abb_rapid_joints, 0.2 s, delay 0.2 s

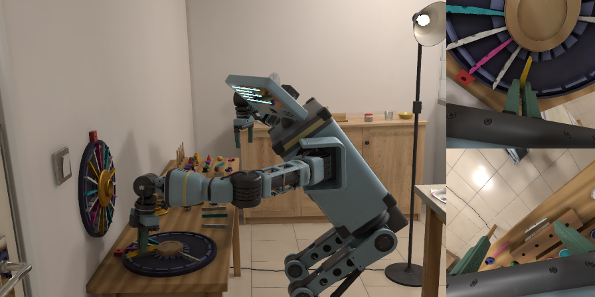R joints 145 69 -73 132 -59 110 -81, 340 -296 214, -1 0 -100, 48 88 0, 110. L joints 124 47 -85 58 80 -86 49, 671 474 50, 15 10 -98, -63 77 -1, 6. Torso joints 269. Base. Camera 317 1809 678, 6 -97 -23, -100 -5 -5
T_ROB_R: MoveAbsJ [145.4,69.3,-73.0,132.5,-58.9,110.4,-81.2], vmax, fine, tool0;
T_ROB_R: g_MoveTo 110.0;
T_ROB_L: MoveAbsJ [124.0,47.5,-84.6,57.7,79.7,-85.8,49.5], vmax, fine, tool0;
T_ROB_L: g_MoveTo 6.1;
Set_torso [268.7];
Set_base [0.0,0.0,0.0];

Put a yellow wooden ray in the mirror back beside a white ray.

T_ROB_L: MoveAbsJ [123.0,47.2,-84.7,57.3,79.3,-85.3,50.0], vmax, fine, tool0;
T_ROB_L: g_MoveTo 0.0;
Set_base [0.0,-0.1,0.0];
